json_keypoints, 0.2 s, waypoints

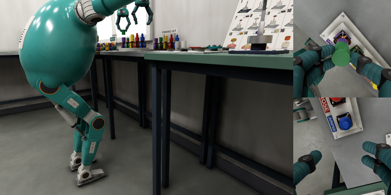R 391 -225 1034, 0 0 -100, 97 -26 0, 60, tips 0 -40 146, 12 38 146, -12 37 146. L 413 58 1017, 0 1 -100, 69 -72 -1, 19, tips 0 19 145, 12 -18 147, -12 -17 147. Base. Camera -262 -1170 883, 56 78 -28, 81 -58 -2
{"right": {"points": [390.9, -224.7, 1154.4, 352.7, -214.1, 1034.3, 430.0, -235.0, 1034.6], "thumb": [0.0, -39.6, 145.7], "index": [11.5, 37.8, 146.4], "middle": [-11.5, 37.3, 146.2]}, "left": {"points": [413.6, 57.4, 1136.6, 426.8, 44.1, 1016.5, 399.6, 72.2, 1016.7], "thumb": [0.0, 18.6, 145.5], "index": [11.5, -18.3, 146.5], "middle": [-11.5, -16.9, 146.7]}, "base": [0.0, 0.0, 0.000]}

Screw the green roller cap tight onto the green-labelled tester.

{"right": {"points": [388.0, -240.0, 1156.9, 349.5, -229.8, 1036.8, 426.9, -250.8, 1037.0], "thumb": [0.0, -39.3, 145.7], "index": [11.5, 38.1, 146.2], "middle": [-11.5, 37.7, 146.2]}, "left": {"points": [407.8, -2.3, 1136.5, 418.1, -7.8, 1016.5, 396.6, 4.1, 1016.6], "thumb": [0.0, 6.2, 141.2], "index": [11.5, -8.9, 143.0], "middle": [-11.5, -7.0, 143.7]}, "base": [-0.1, 0.0, 0.000]}
